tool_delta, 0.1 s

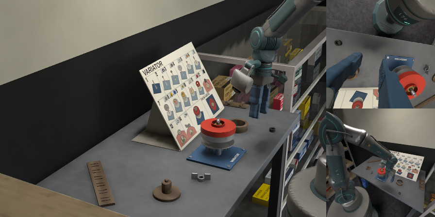R 295 597 1411, -9 99 -9, -60 -13 -79, 46. Base. Camera 719, 0 38 93, 100 1 0

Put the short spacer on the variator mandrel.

R503443520499499512500 B500500500
